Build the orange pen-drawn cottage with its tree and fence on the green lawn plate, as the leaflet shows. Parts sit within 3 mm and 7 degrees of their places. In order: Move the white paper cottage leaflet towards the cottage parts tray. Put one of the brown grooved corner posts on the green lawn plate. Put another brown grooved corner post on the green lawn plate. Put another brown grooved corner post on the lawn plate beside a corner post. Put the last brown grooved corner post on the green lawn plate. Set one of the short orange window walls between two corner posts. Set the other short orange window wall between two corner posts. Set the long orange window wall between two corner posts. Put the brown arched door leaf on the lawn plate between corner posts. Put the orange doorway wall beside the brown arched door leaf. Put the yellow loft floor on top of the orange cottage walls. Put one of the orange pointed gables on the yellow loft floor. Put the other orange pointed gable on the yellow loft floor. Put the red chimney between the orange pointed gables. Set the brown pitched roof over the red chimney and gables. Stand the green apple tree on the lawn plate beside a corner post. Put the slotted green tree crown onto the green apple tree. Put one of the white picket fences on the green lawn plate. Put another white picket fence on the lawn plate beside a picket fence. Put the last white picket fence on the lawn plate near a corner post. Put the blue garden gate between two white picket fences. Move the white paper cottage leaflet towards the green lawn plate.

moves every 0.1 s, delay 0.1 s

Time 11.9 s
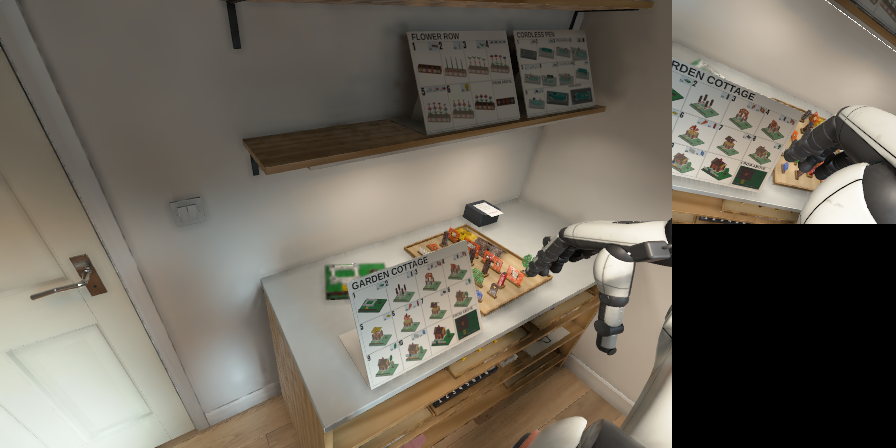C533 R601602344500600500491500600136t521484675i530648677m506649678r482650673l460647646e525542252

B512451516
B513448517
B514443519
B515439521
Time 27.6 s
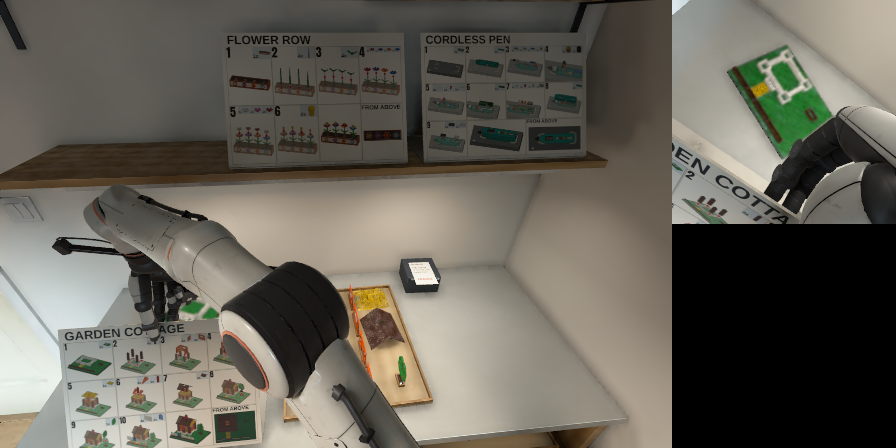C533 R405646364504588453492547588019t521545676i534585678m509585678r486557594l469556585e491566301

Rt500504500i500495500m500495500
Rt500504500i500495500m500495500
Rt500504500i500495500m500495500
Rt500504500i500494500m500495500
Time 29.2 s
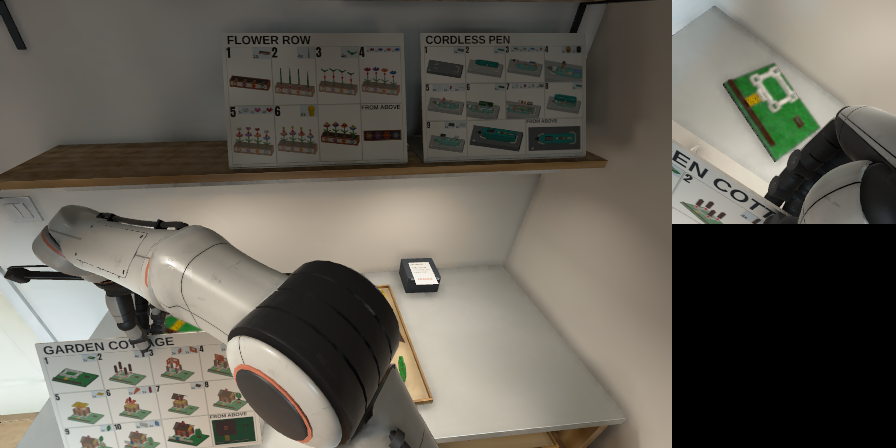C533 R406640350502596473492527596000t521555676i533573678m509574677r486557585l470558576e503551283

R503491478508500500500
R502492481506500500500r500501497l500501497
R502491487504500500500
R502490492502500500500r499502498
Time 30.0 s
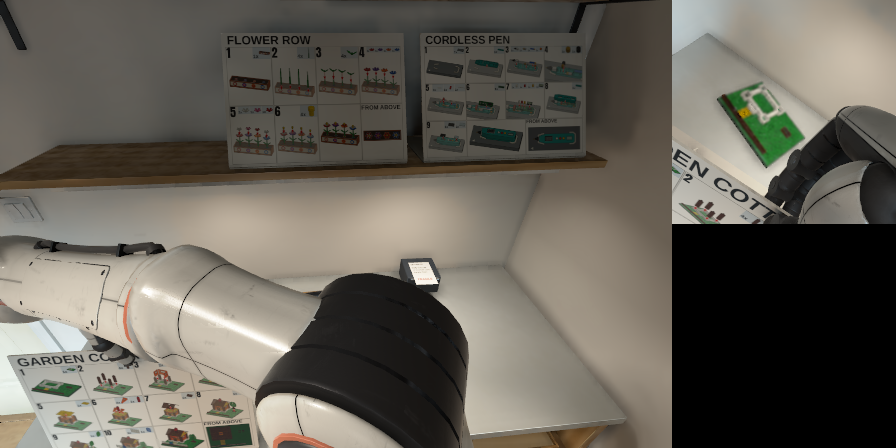C533 R407633340501599486492514599000t521555676i533573678m509574677r485560580l469559573e508547276

R501494500
hold
hold
hold
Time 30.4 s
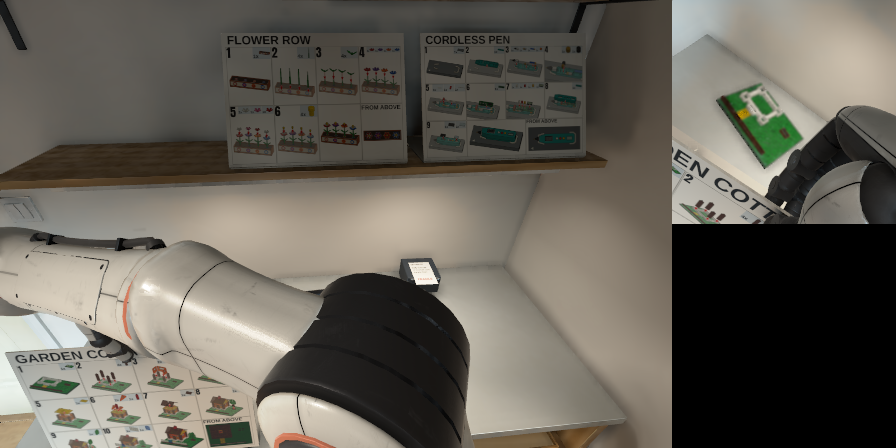C533 R407631341501599486492514599000t521555676i533573678m508574677r486561579l469559572e508547276

R502494499
R502489500
R502479500
R503472500
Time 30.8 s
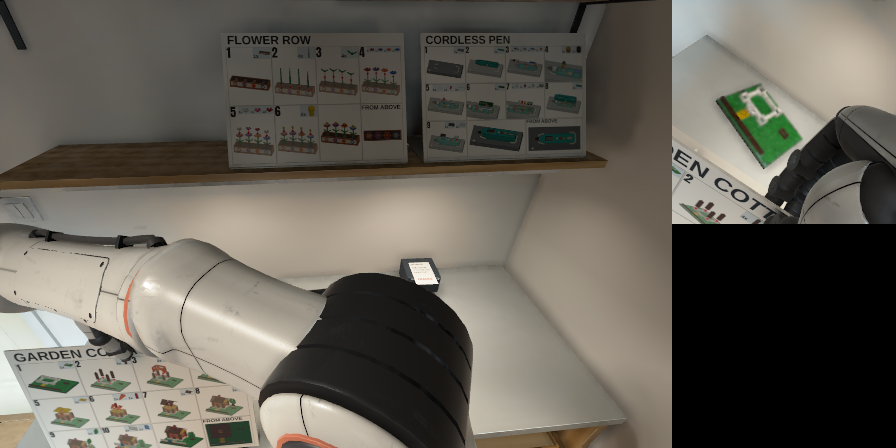C533 R407629341501599486492514599000t521555676i533573678m508574677r486561579l469559572e509547276

R505464501
R508462503
R512460505
R515462506
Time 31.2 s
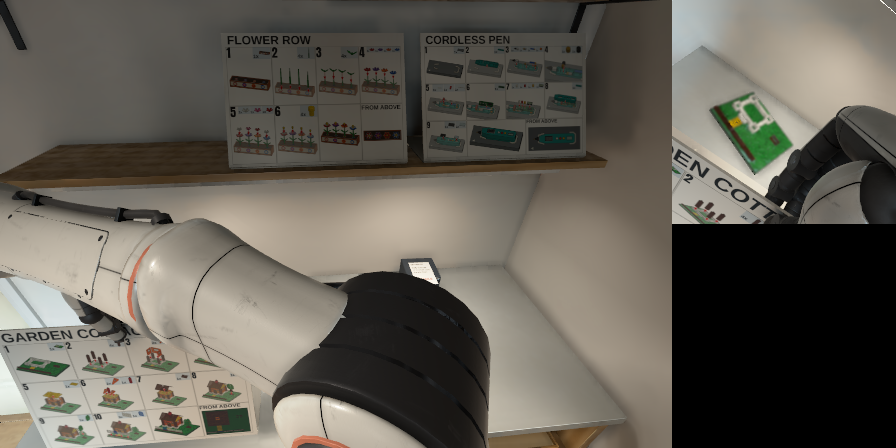C533 R409615341501599486492514599000t521555676i533573678m508574677r486561579l469559572e511546275

R520465508
R525469510
R529474513
R532479514
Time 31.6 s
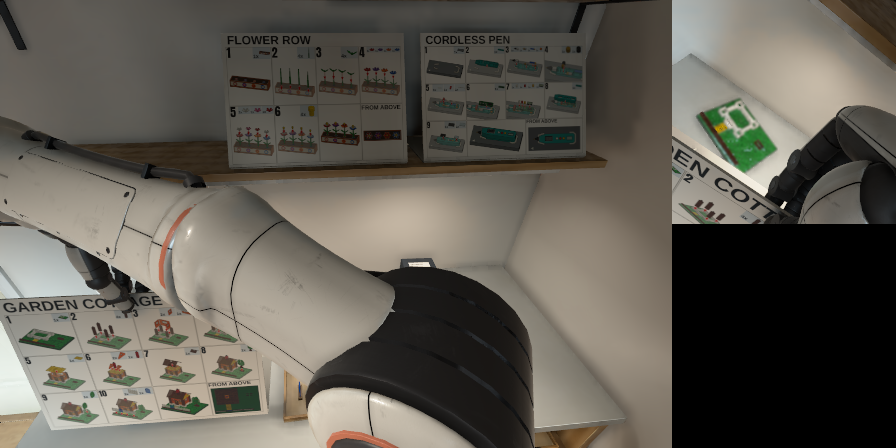C533 R418599346500599486492514599000t521555676i533573678m508574677r486561579l469559572e518544274

R535485515500500499500
R537490516
R537495516
R537498516
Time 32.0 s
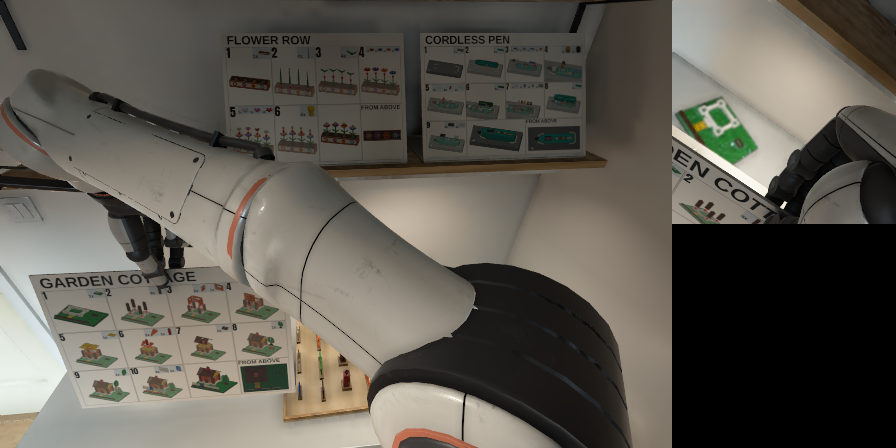C533 R433594353501599485492515599000t521555676i533573678m508573677r486561579l469559572e526542272

R537500516
R537501516
R537501516
R538501516
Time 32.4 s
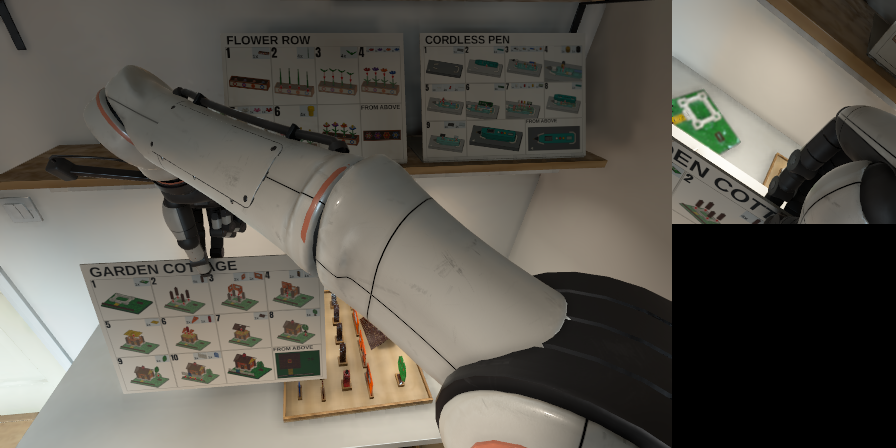C533 R447594359501599485492515599000t521555676i533573678m508574677r486561579l469559572e532541269

R538501516
R537501516
R538501516501500499500
R538501515
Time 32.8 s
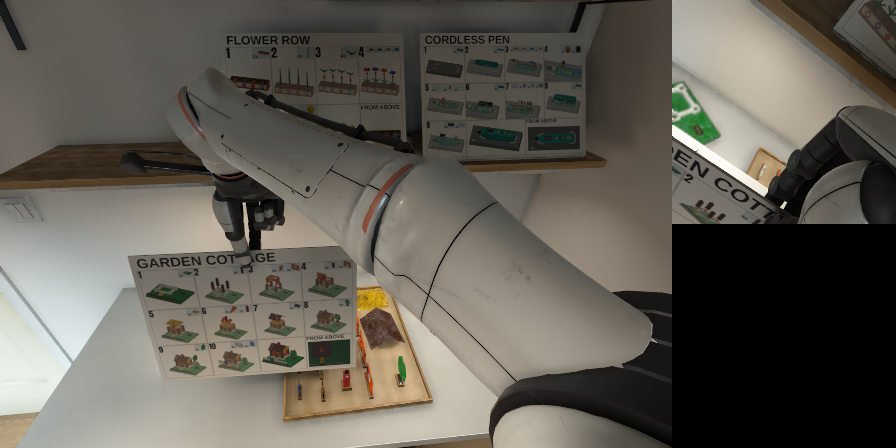C533 R463596366501599485492515599000t521555676i533573678m508574677r486561579l469559572e537540265

R537501514t502527489m500486492
R538502514
R539502512
R539501511
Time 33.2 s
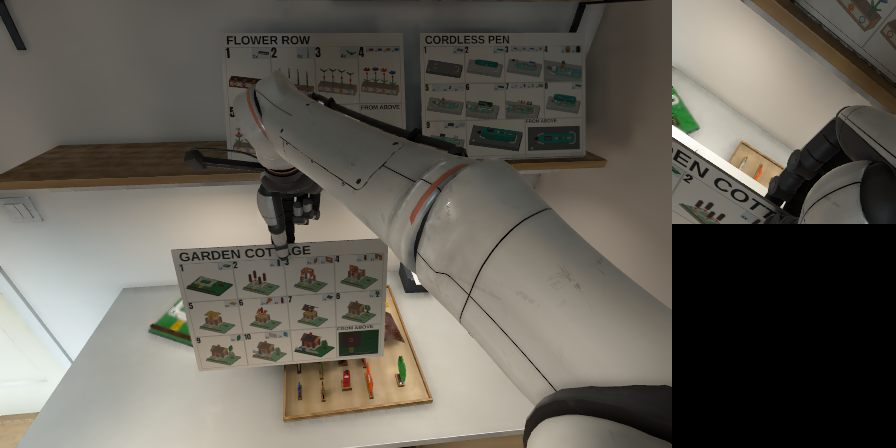C533 R481597374501599485492515599000t521555676i533573678m510573677r486561579l469559572e540540261

R539501510
R539501509
R540502508
R539502506
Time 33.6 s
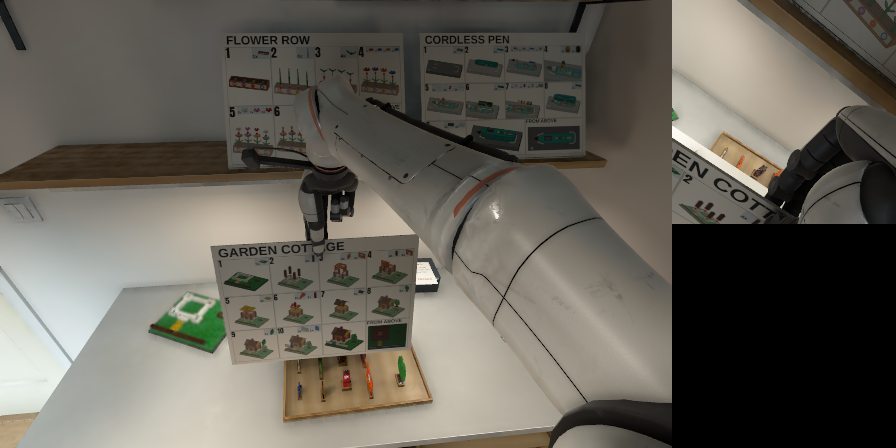C533 R496598378501599486492514599000t521555676i533573678m510573677r486561579l469559572e541540259

R540501505
R541501504
R541502503
R540502501
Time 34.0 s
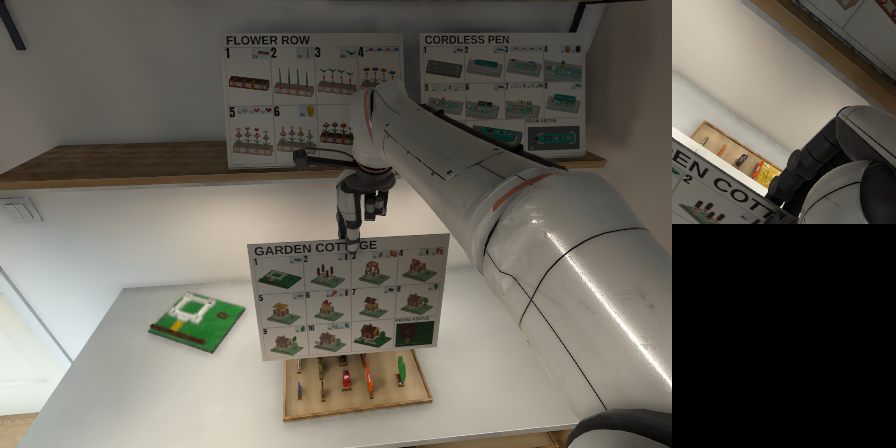C533 R513600381501599486492514599000t521555676i533573678m510573677r486561579l469559572e540540256

R540502500
R540502499
R541501498
R540501496
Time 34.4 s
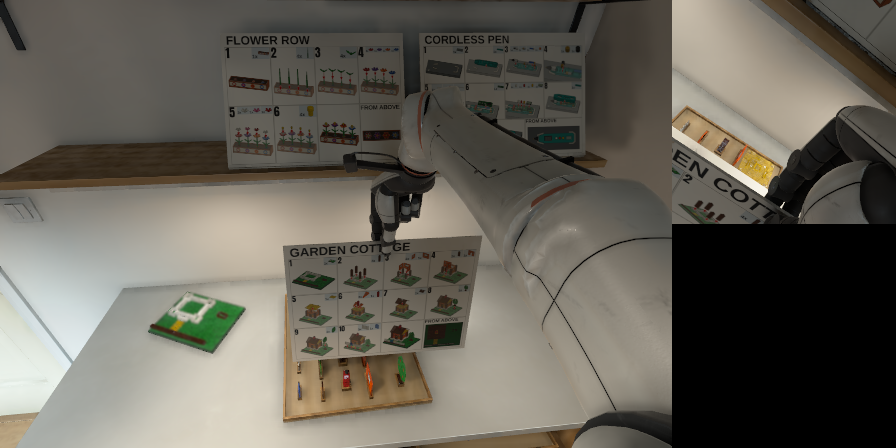C533 R530601381500599486492514599000t521555676i533573678m510573677r486561579l469559572e539540255

R540502495
R539502494
R540502493
R540502492
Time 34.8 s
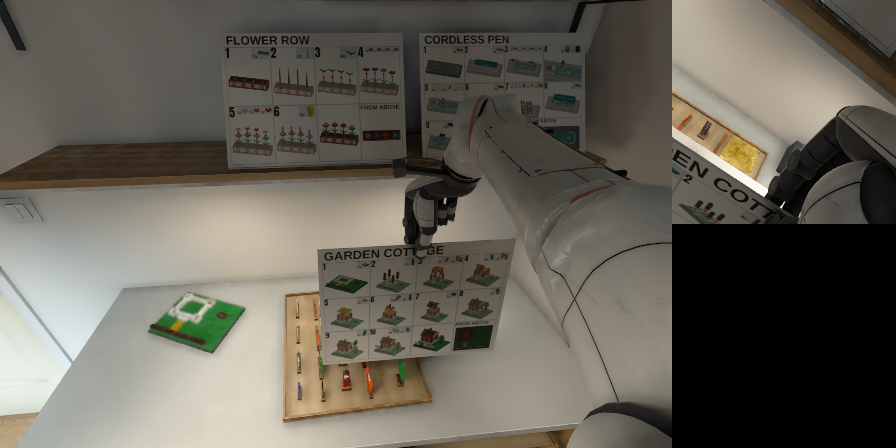C533 R550603379500599486492514599000t521555676i533573678m510573677r486561579l469559572e537540255

R539502491
R539502490
R538502490
R538502491
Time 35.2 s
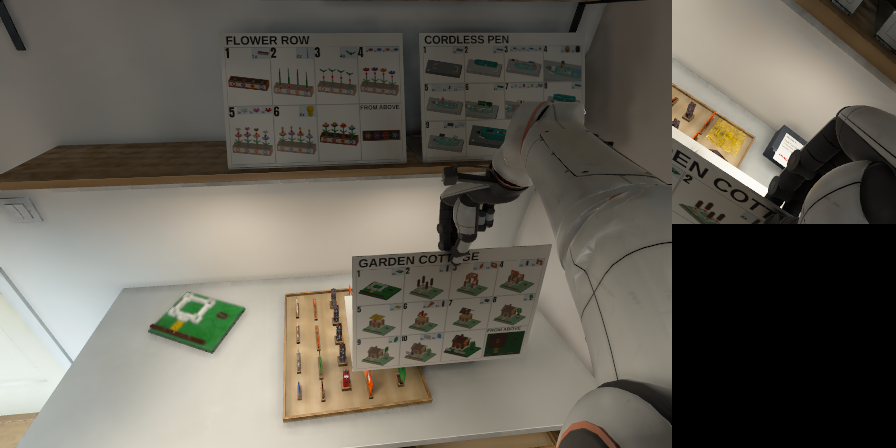C533 R565604376500599486492514599000t521555676i533573678m510573677r486561579l469559572e537540256

R539502491
R539502490
R539502490
R538502491
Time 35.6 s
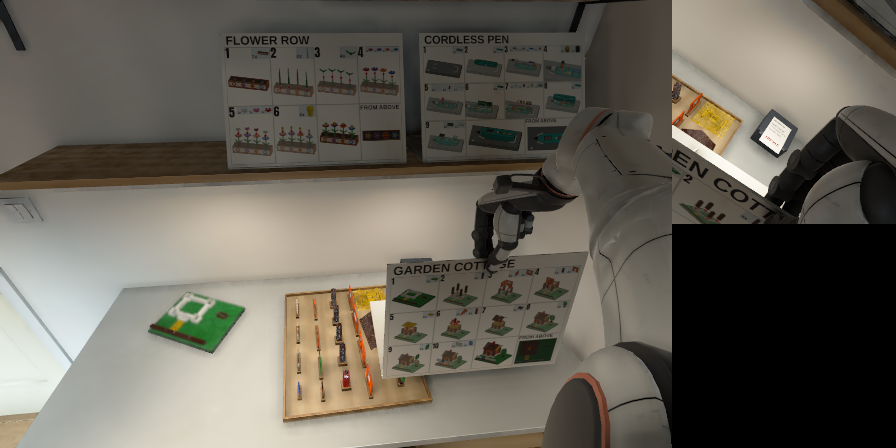C533 R584605371500599486492514599000t521555676i533573678m510573677r486561579l469559572e538540261

R539504490t503527489i497487494m498486492
R538506490
R537508490
R537511491
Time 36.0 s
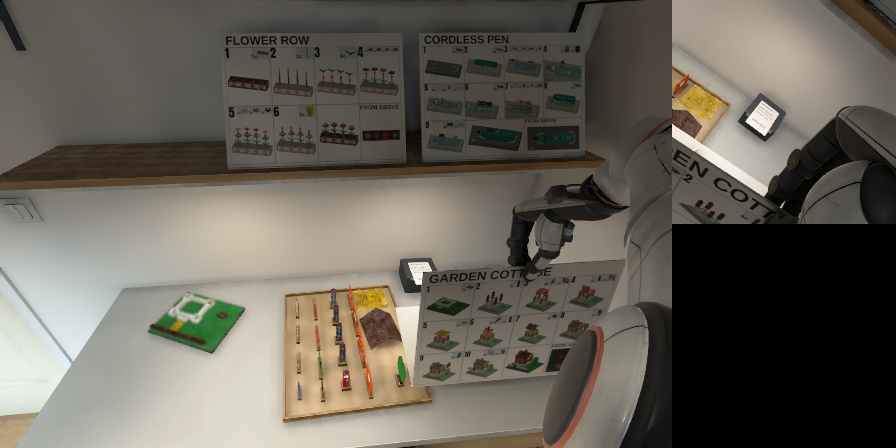C533 R599607368500599486492514599000t521555676i534573678m510573677r486561579l469559572e541540265

R535515491
R532520492
R528525493
R521527494
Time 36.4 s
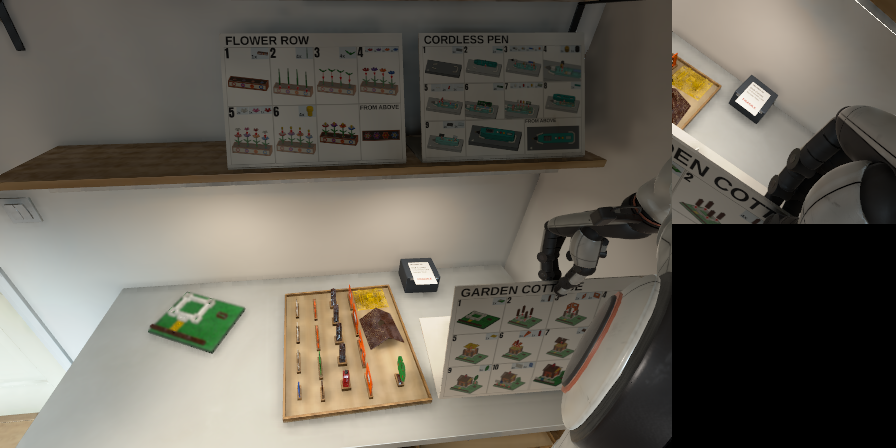C533 R616616364500599486492514599000t521555676i534573678m510573677r486561579l469559572e549541271

R511517496
hold
R499498500
hold
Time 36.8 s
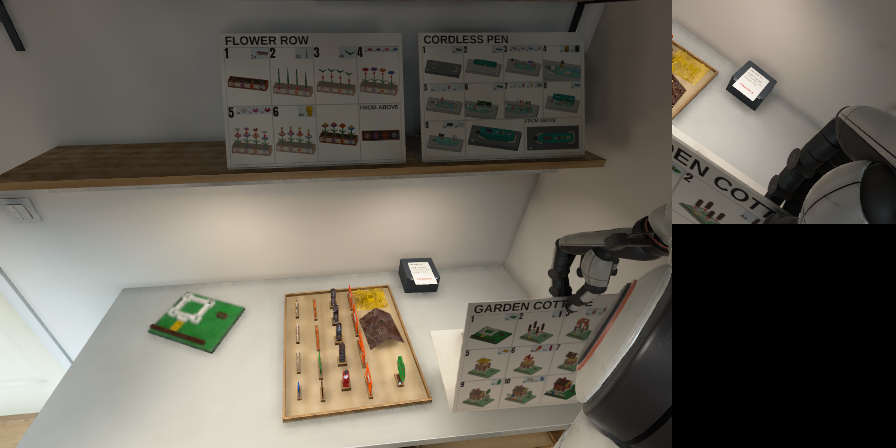C533 R621622363500599486492514599000t521555676i534573678m510573677r486561579l469559572e551542272

hold
hold
R498498500
R497498500
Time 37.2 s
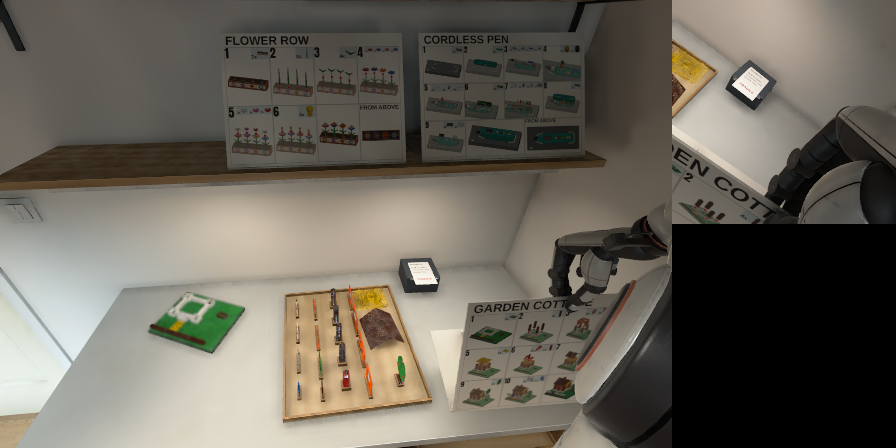C533 R621622363501599486492514599000t521555676i534573678m510573677r486561579l469559572e551542272

hold
hold
hold
R502511499
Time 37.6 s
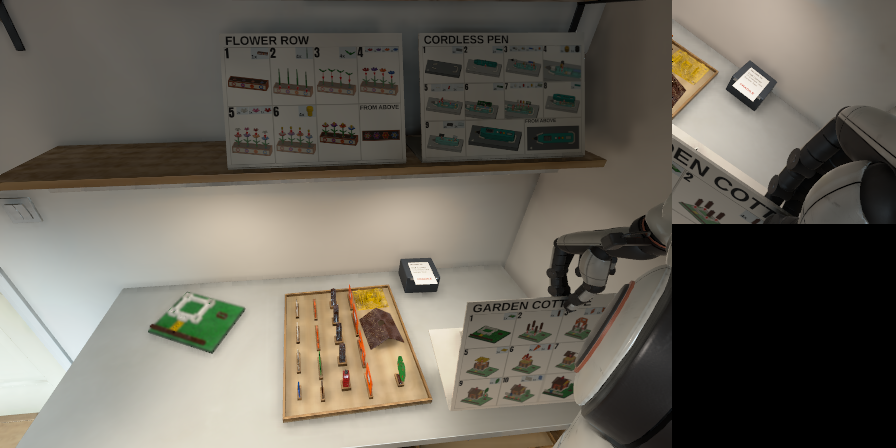C533 R620622363501599486492514599000t521555676i534573678m510573677r486561579l469559572e550541272

R505522498
R504521498
R501511499
R499504499
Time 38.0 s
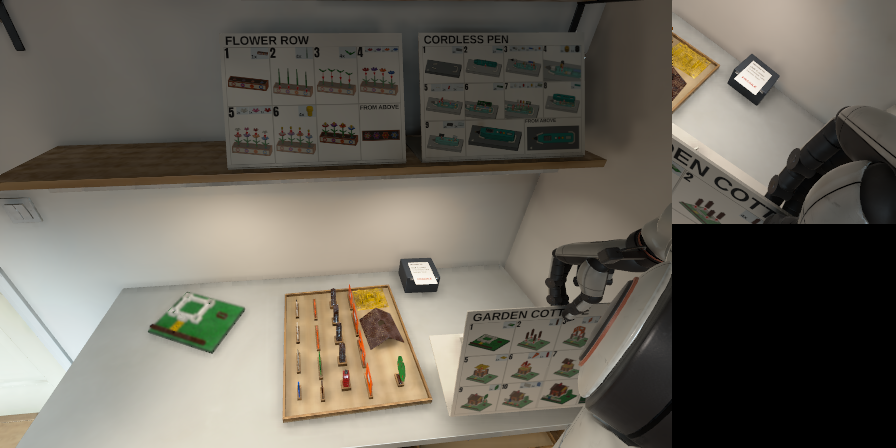C533 R622630362500599486492514599000t521555676i534573678m510573677r486561579l469559572e552542273

hold
Ri497487495m498485491
hold
hold
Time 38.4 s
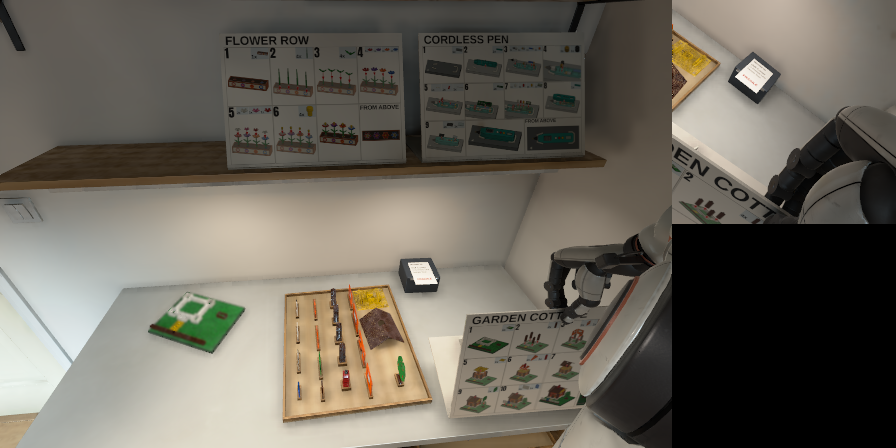C533 R622631362501599486492514599000t522555676i534573678m510573677r486561579l469559572e552542273

R500501500
R500504500
R499507499
R499507499
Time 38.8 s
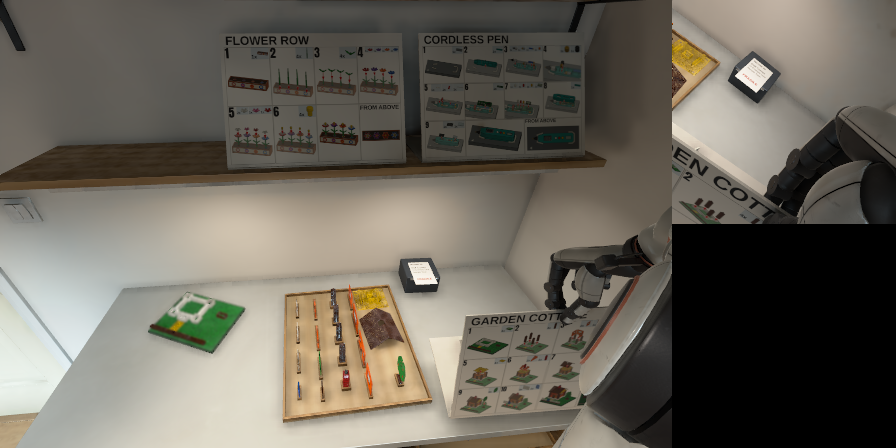C533 R622632363501599486492514599000t522555676i535573678m512573677r486561579l469559572e553542274

R499506499
R499505500
R499504501
R499503503499499499500
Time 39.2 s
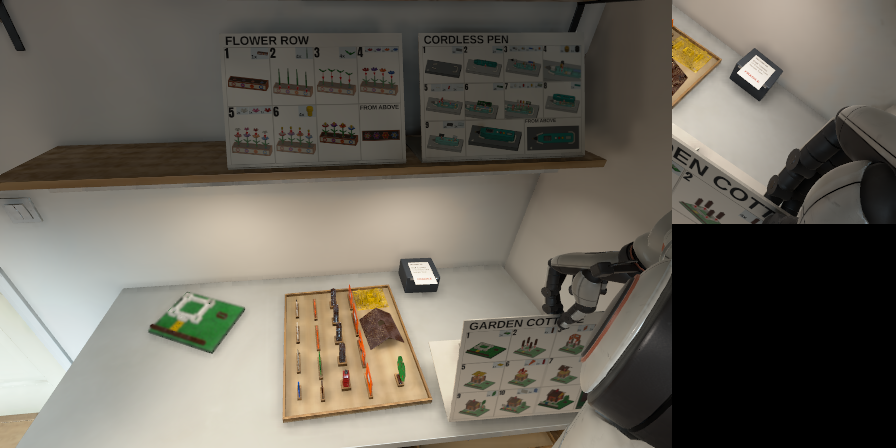C533 R622636363501599486492514599000t522555676i535573678m512573677r486561579l469559572e553542274

R499502506497500499500
R499502511496500499500
R498503516494500499500t502527489i496488495m496484491
R497504519493500499500
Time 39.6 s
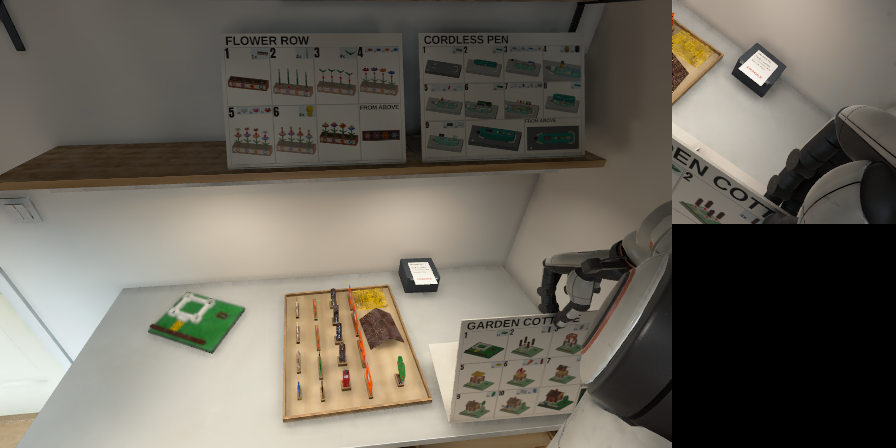C533 R622638366502598481492519598000t522555676i535573678m512573677r486561579l469559572e556543279

R497505521492500499500
R497506522492500499500
R497506523492500499500
R497507522492500499500
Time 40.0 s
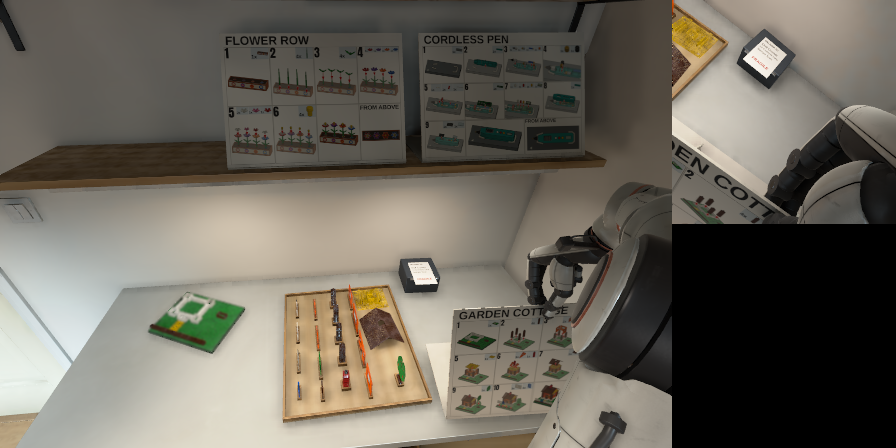C533 R621640375503595468492532594000t523555676i534574678m512573677r486561579l469559572e562548289

R498507520492500499500
R498507517493500499500
R498506514495500499500
R498505511496500499500
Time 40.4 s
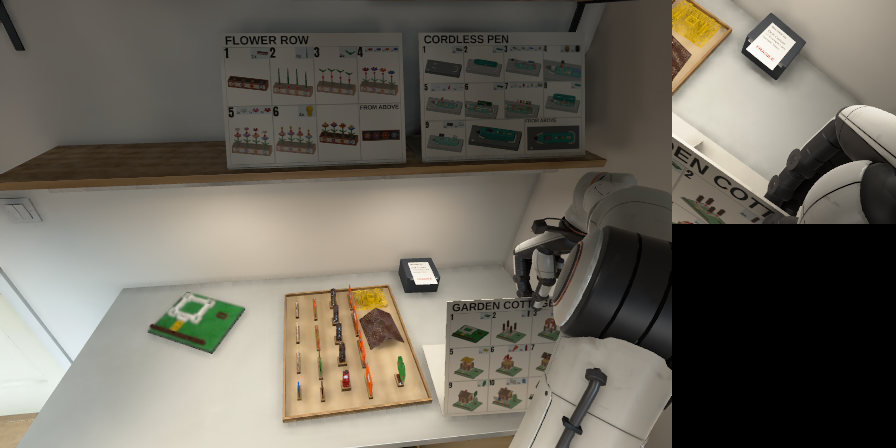C533 R620644383503590457492543590000t523555676i534573678m512573677r486561579l469559572e566553299

R498504507497500499500t502527489m495483490
R499503504498500499500
Rt503527489m497484491
R499499500m501487493
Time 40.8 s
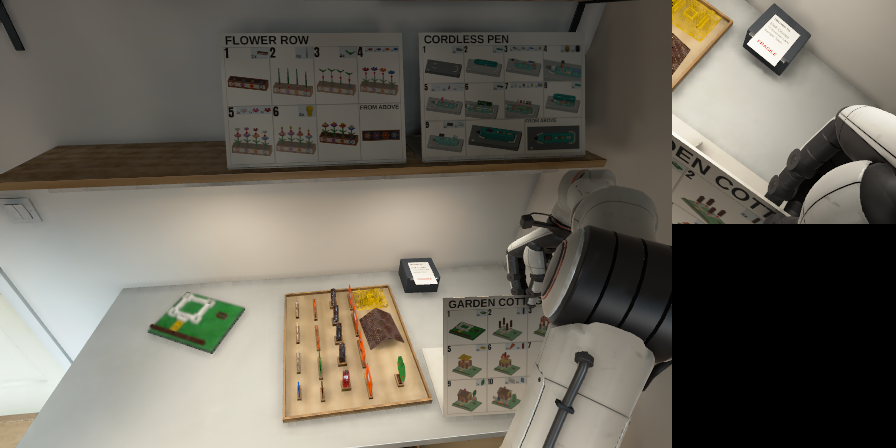C533 R620646386504588453493547588000t521555676i534573678m506573677r486561579l469559572e567556303

hold
Rm499485492
hold
hold
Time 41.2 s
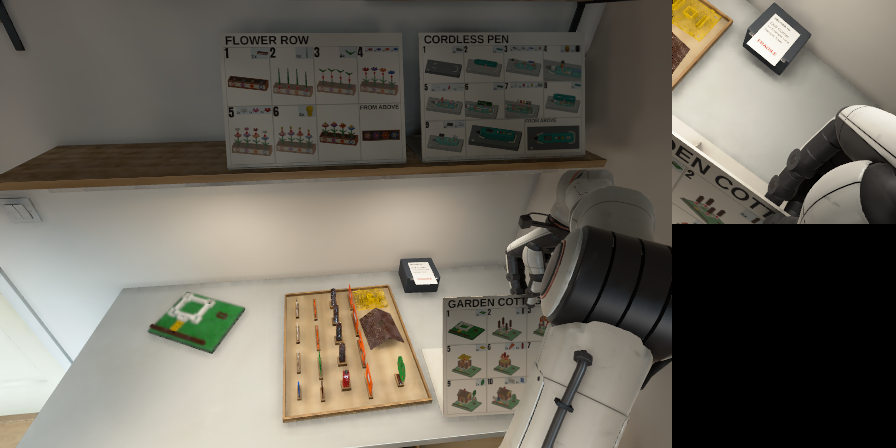C533 R620646386504588453493547588000t522555676i534573678m510573677r486561579l469559572e567556303

hold
R500498498t502527489m496484491
hold
Rm498485491
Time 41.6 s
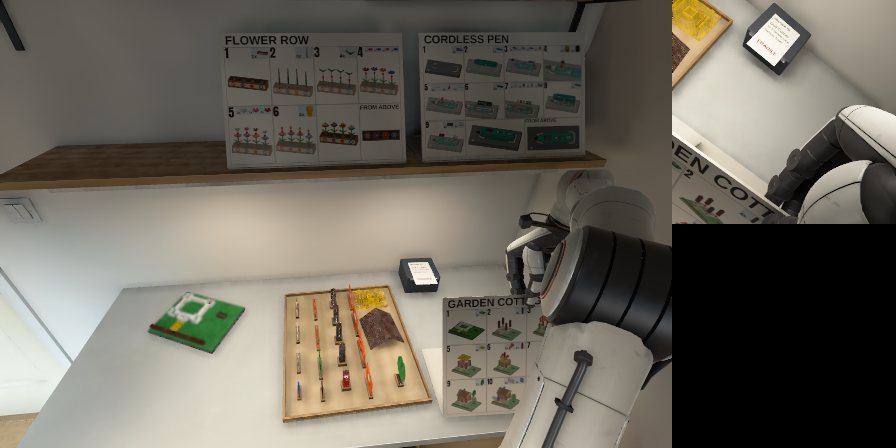C533 R620646386504588453493547588000t522555676i534573678m506573677r486561579l469559572e567556303

Rm503488493
R499499499499500500500
Rt501514495i499494498m501494497
R499499499500500500500t499500500i500499500m497499500
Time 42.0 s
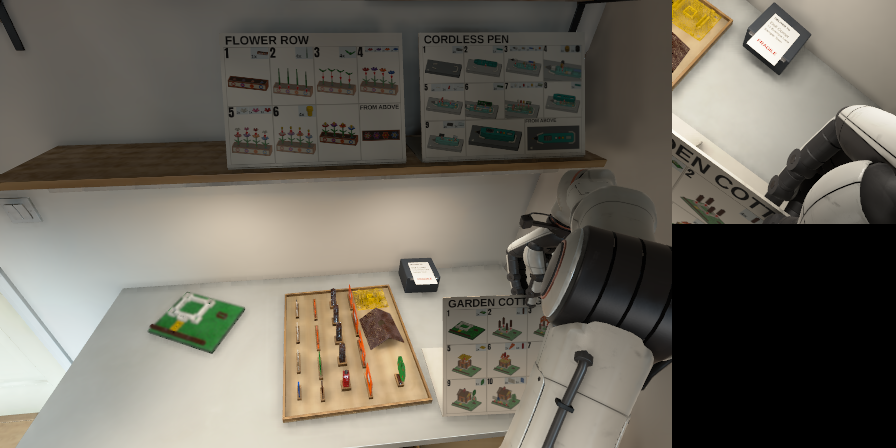C533 R620646386504588453492547588000t523555676i534574678m508573677r486561579l469559572e567556303

R499499498t499499500i500501500m497500500
Rt499499500i499501500m497501500
Rt500499499i499502499m498502499
Rt500498499i500503499m499502499
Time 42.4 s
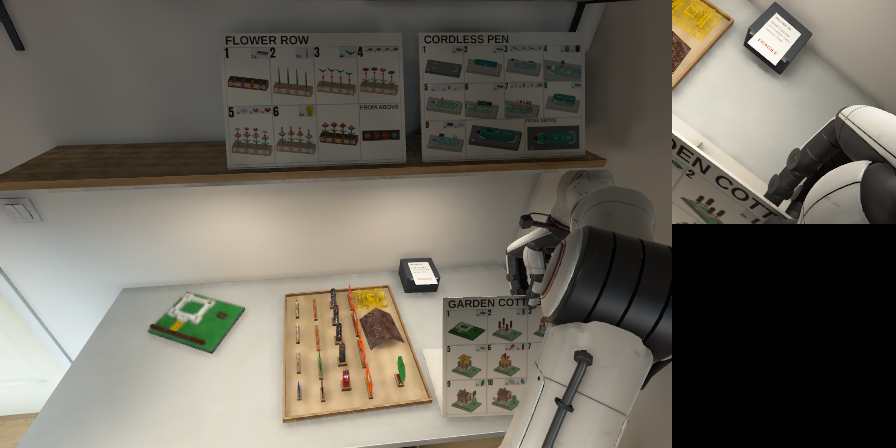C533 R620646386504588453492547588001t522552677i534575679m504574678r486561579l469559572e567556303

Rt500491500i501513500m501510500r500498505l501498504
Rt500487500i500517500m501516501l500498504
Rt500484501i500518500m503520501r500498510l501496505
Ri500512500m503514501r500498507l501498506
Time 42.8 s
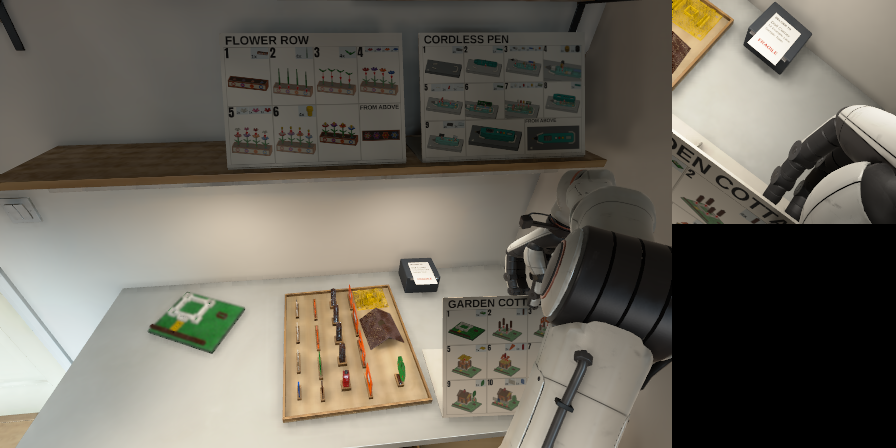C533 R620646386504588453492547588026t522542676i534590678m504588677r486559584l469557576e567556303

Rt500495500m504508500r500500505l501499505
Rt500499500i500502500r500500503l500501504
Rr500500503l501500503
hold
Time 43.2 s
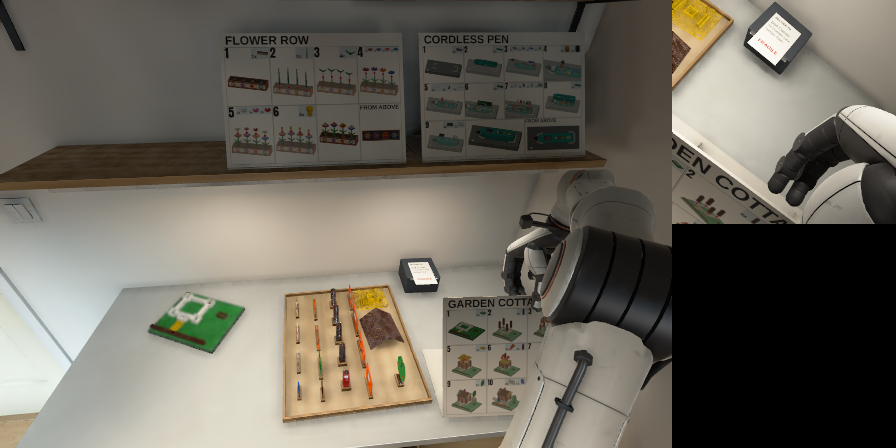C533 R620646386504588453492547588043t521534676i534599678m508599678r486558591l470555582e567556303

R499497500r500499502l500500502
R499493502
R499487505l500500501
R498481508
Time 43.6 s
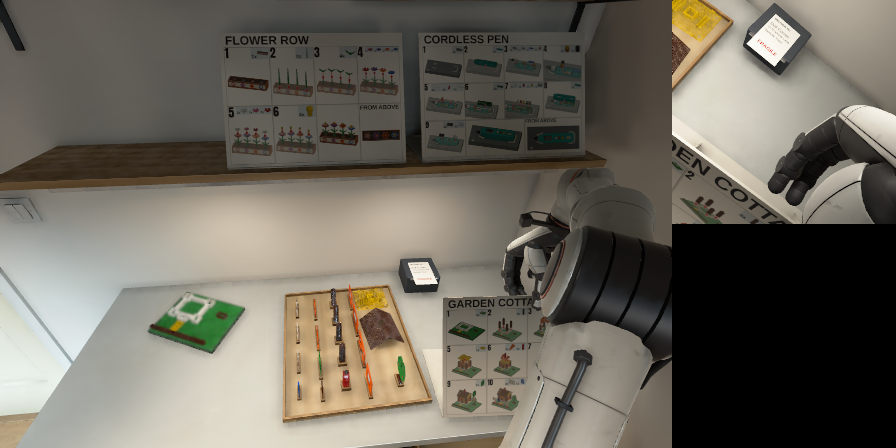C533 R620644387504588453492547588043t521534677i534599678m509599677r486557594l469555585e567556304

R498481508
R499485506
R500491503
hold
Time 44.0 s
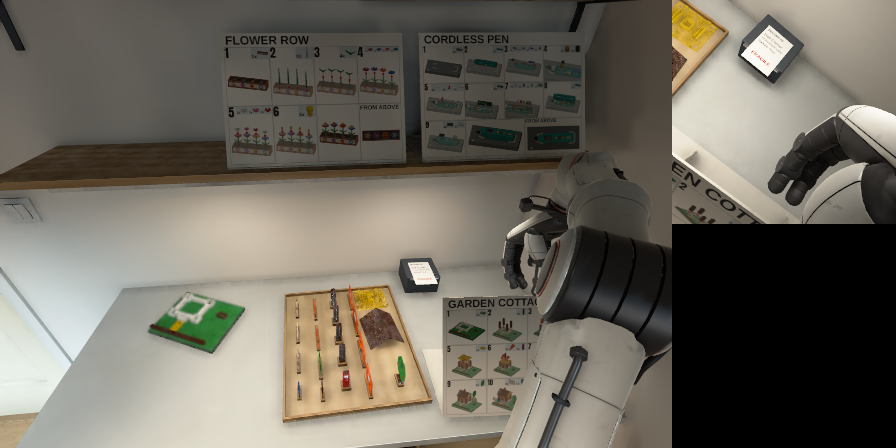C533 R619637390504588453492547588043t521534677i534599678m509599677r486557594l470555585e568557305

R499499499
hold
hold
R499496499
R499492499
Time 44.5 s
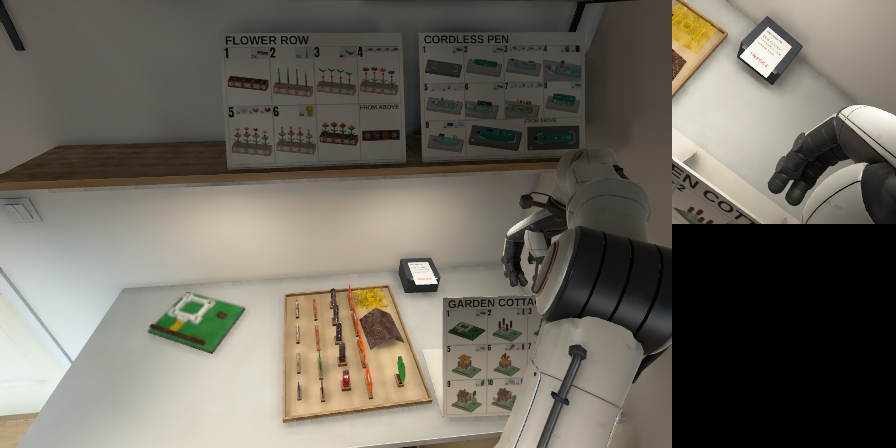C533 R619637391504588453492547588043t521534677i534599678m509599677r486557594l470555585e568557306

R499487499
R499483498
R500480498
R500481499
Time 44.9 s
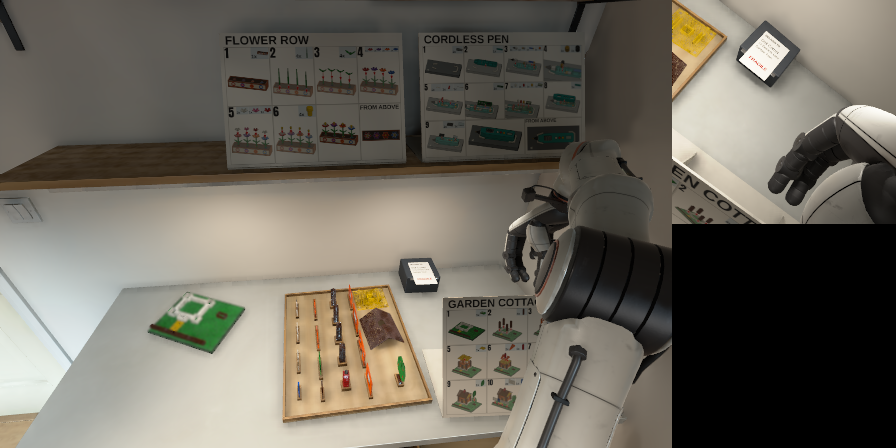C533 R619632391504588453492547588043t521534677i534599678m509599677r486557594l470555585e568557305

R499486499
R499491499
R500495499
hold
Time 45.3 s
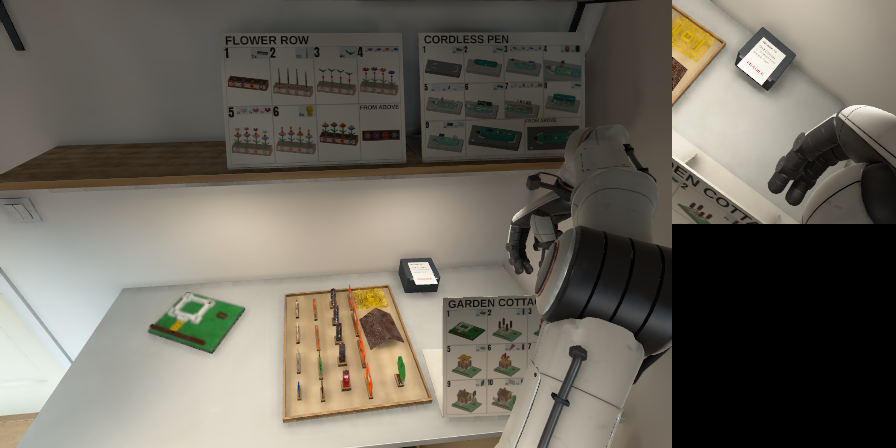C533 R619626391504588453493547588043t521534677i534599678m509599677r486557594l470555585e568557305

hold
hold
Rt500495501i499508502m500495497
Rt500480503i496523504m499477481
Rt500463501i495538501m499464454
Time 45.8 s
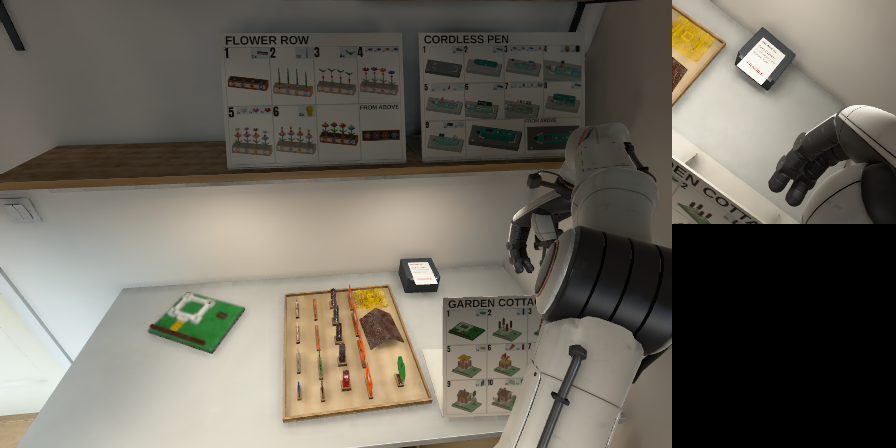C533 R619626391504588453492547588047t521531677i533604679m509595675r486557594l470555585e568557306

Rt500460498i491534498m500473447
Rt500471496i492525495m501489458
Ri494512496m501499475
Rm501499487
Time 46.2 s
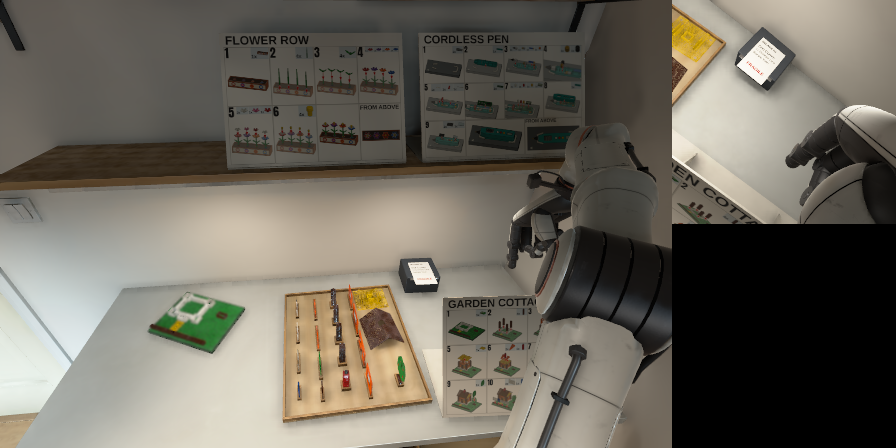C533 R619626391504588453492547588096t521487676i523646677m508562615r486557594l470555585e568557306

hold
Rt500499500m500500498
B500505500
B500515500
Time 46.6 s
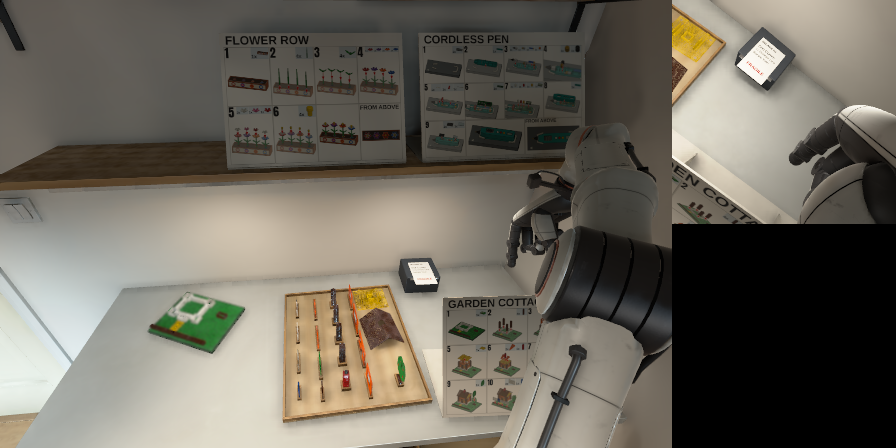C533 R619626391504588453492547588100t521484675i522648676m509562606r486557594l470555585e567557306

B500526500
B500537500
B500546500
B500554499
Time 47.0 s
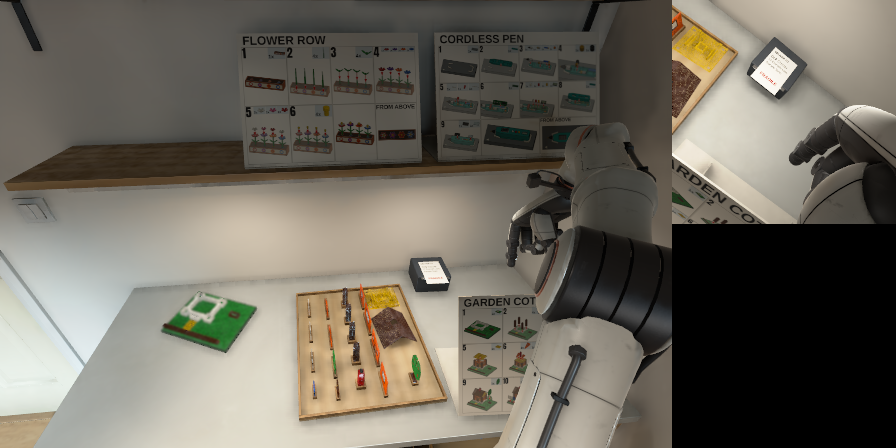C533 R619626391504588453492547588100t521484675i522648676m509562606r486557594l470555585e567557305

B500560499
B500563500
B500566500
B500566499
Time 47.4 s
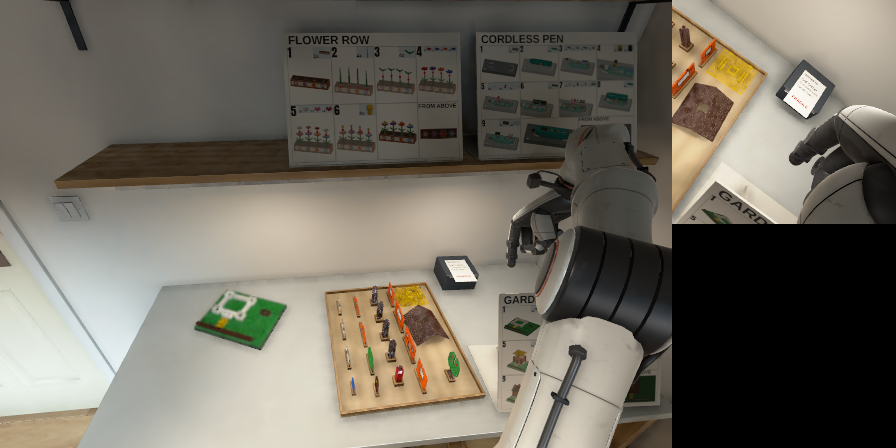C533 R619626391504588453492547588100t521484675i522648676m509562606r486557594l470555585e571557306

B500562499
B500559500
B500553500
B500546500
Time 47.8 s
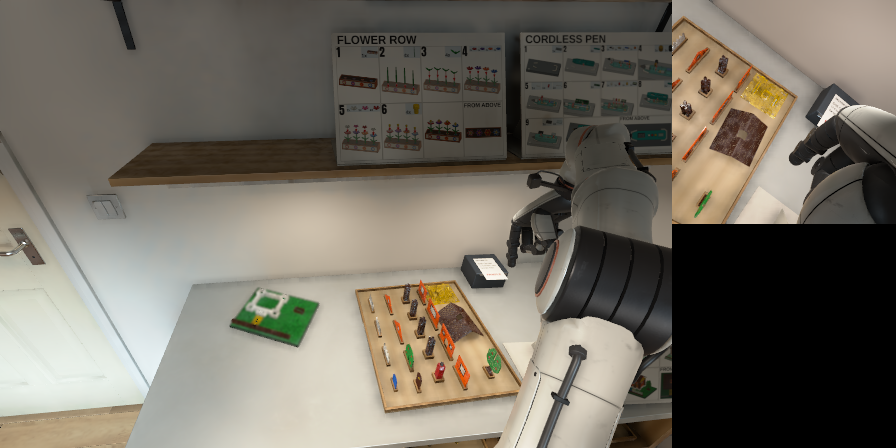C533 R620626391504588453493547588100t521484675i522648676m509562606r486557594l470555585e571557306

B500536500
B500525500
B500515500
hold
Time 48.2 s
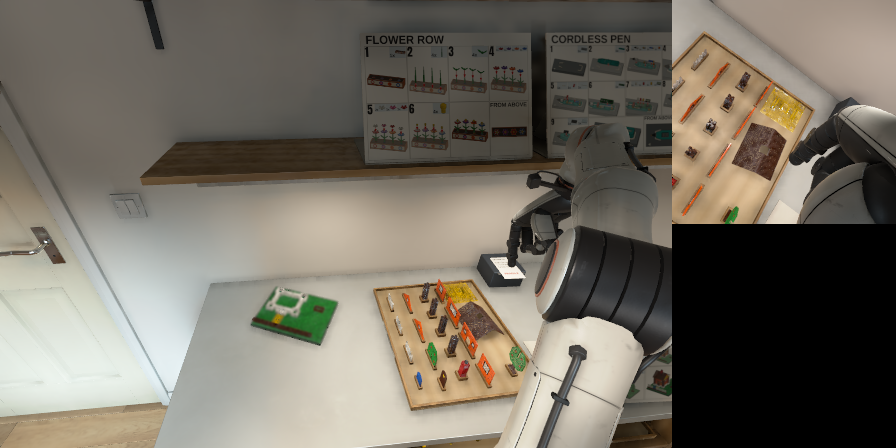C533 R620626391504588453493547588100t521484675i522648676m509562606r486557594l470555585e569557306

hold
B500500500
hold
hold
